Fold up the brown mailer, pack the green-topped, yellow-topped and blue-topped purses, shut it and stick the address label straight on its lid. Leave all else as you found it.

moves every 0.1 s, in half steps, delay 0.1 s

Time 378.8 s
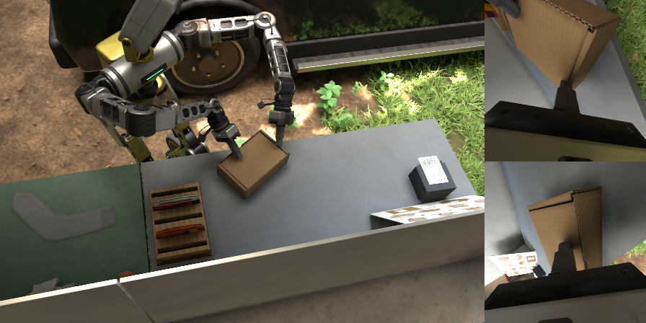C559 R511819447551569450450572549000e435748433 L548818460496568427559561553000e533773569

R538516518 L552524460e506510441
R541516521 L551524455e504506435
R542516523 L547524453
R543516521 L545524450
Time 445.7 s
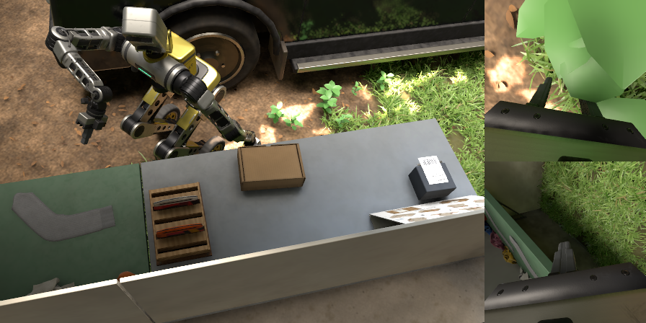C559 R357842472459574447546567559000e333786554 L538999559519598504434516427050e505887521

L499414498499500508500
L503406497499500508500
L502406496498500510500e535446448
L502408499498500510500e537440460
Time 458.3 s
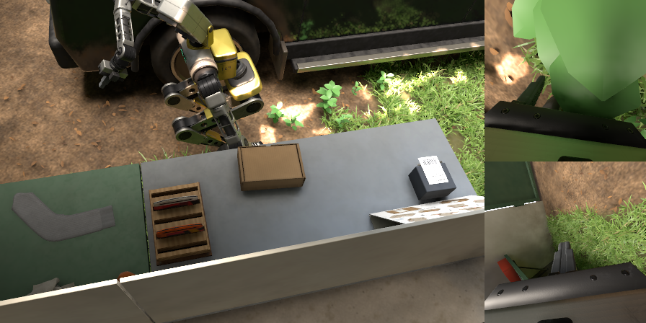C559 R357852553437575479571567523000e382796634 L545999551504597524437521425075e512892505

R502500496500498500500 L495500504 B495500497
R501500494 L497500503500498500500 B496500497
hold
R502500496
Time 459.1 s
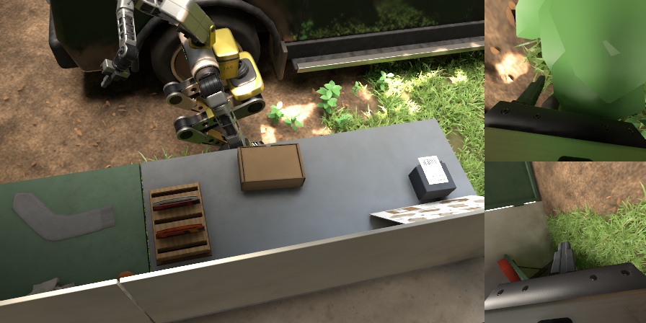C559 R359852554437575479571567524000e385797635 L545999552504597524438521424075e513892506

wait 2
R500500500 L500500500
L502500499
L506502495
L509504492
L511504494
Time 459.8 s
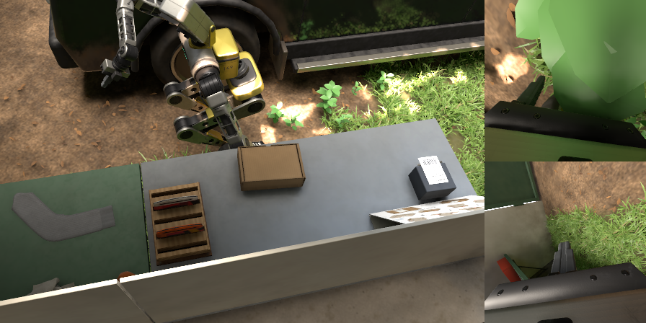C559 R359852554437575479571567524000e385797635 L546999551504597524438521424075e513892506

L511504494
L511502494
L509504495
L510504497
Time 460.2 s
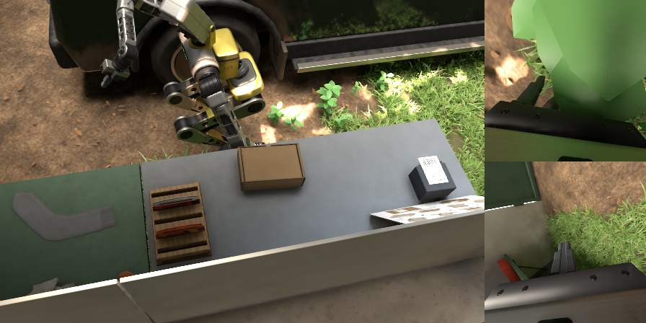C559 R359852554437575479571567524000e385797635 L548999549504597523438521424076e514892507

L512506498
L513506500
hold
L497500503500500500500
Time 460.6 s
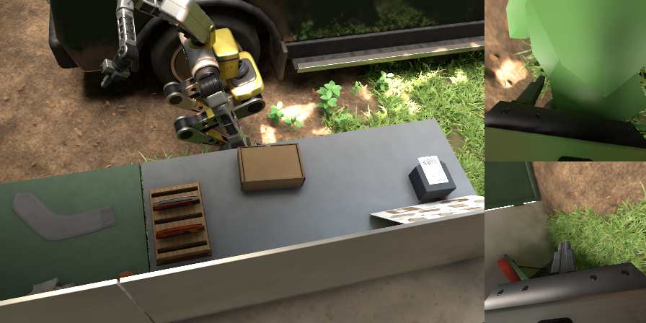C559 R359852554437575479571567524000e385797635 L549999547504597523438520424076e514892507

hold
hold
hold
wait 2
L500500503
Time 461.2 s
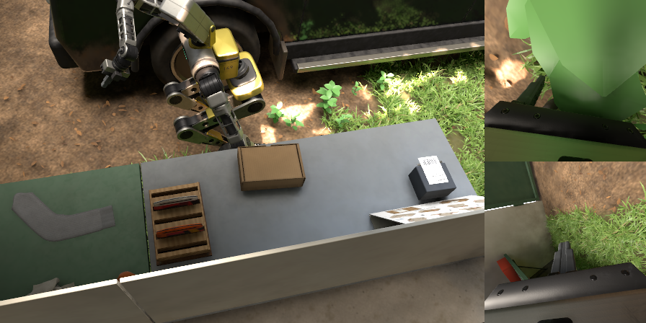C559 R359852554437575479571567524000e385797635 L549999548504597523438520424075e514891507

R498500501 L493500501 B497500498
R498500504 L486500499 B493500496
R499500506500502500500 L483502496 B490500495
R498500504 L483502496500498500500 B489500495
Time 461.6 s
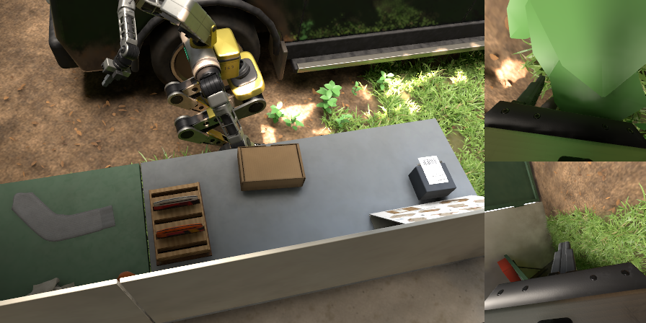C559 R361852556437575480571567523000e387797637 L548999548504597523437520425075e515891506

L486500496 B491500495
R500500500 B495500497
R502500496
R502500493500498500500 L501502502500498500500 B501500501
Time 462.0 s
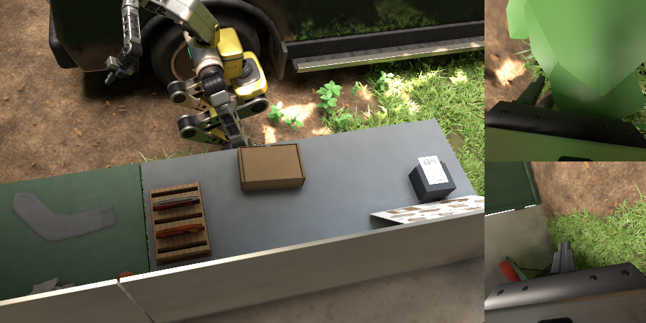C559 R363852558436575481571567522000e390797639 L549999548504597523437520425075e516891505

R502500493 B501500502
R503500495500498500500 B500500504
R503500495 L500500500 B499500505
R502502496 L500500500500502500500 B500500505
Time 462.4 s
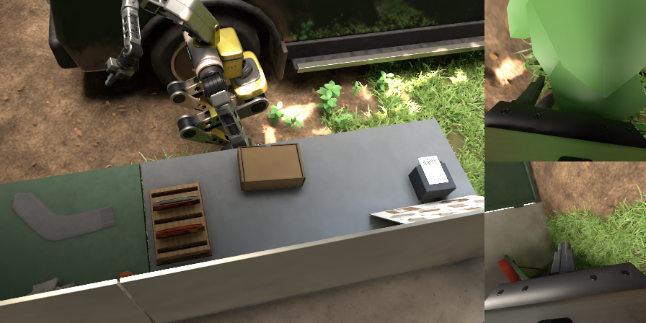C559 R364852555437575479571567523000e390797637 L549999548504597523438520424076e517891506

R500500497 L500500500 B500500506
R500500497500498500500 L499502498501502502500 B500500508
R503500495 L497502497 B500500509
L497502497502502499500 B500500510
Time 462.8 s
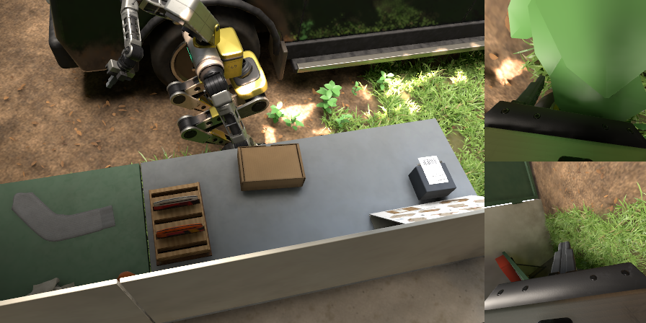C559 R365852552437575477570567526000e389797635 L549999548503597522439519424076e518890506

R502500496 L496502498502504499500 B500500510
R502500496 L496502498 B500500511
R502500496 L495502497503502500500 B500500513
R502500496500498500500 L495504497503504500500 B500500514
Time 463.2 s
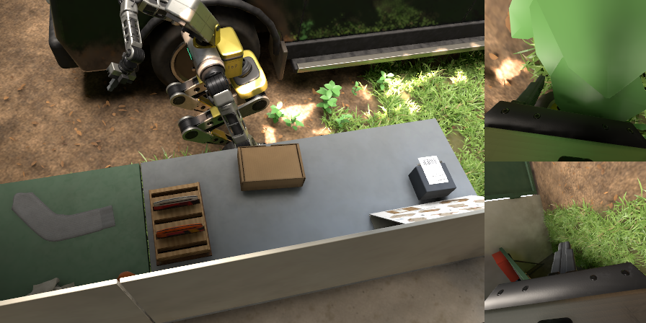C559 R367852548438575475569567528000e388797632 L549999548503598522439519423076e520890505

R502500496 L495504497502504499500 B500500514
R502500496 L495504497502504499500 B500500515
L493504498503504500500 B500500516
R502500496 L495504497504504499500 B500500517
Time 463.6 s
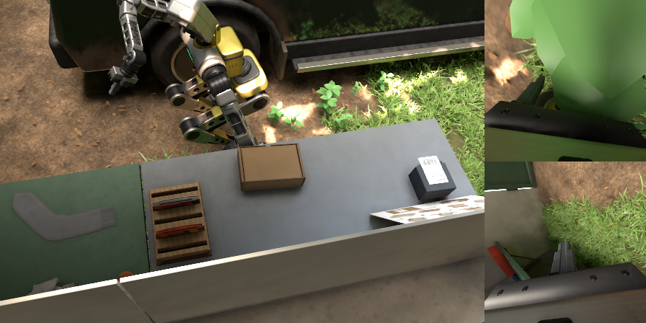C559 R370852542440575472568567531000e387797627 L550999548503598521439518423076e523889505

R502500496500498500500 L495504497504506499500 B500500518
R502500496 L492504496504506499500 B500500519
R503500497 L492504496504506499500 B499500519
R503500497 L493504495504506499500 B499500520
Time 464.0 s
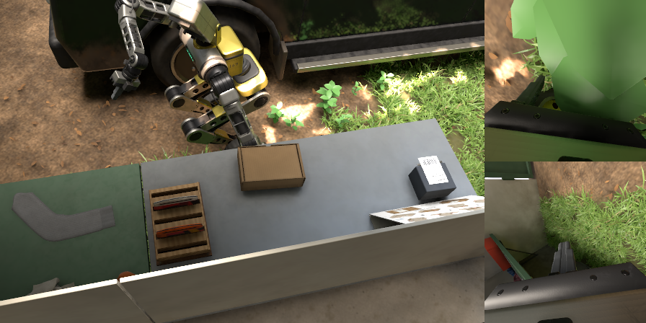C559 R373852536441575468566567535000e386797622 L550999549503598521440518423076e526888505

R503498497 L492506496504506499500 B500500521
R502500496 L492506496504506499500 B501500521
L491506495506506498500 B500500522
R500500497500498500500 L491506495506506498500 B500500523
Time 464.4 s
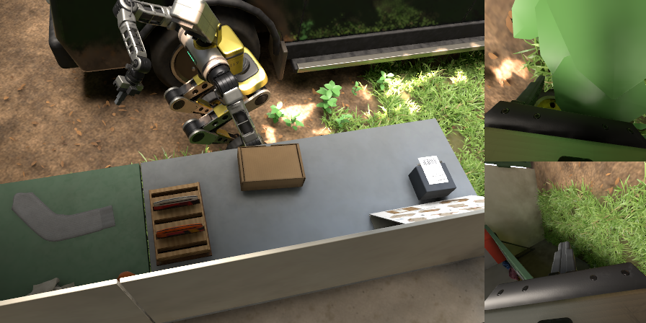C559 R378852529444575465563567539000e385797616 L550999549502598521440518422076e530887505

L491506495504506499500 B500500523
R502500499 L491506495504506499500e484504493 B500500523
R503500497 L489508493507506499500 B500500523
L489508493507508499500 B500500524
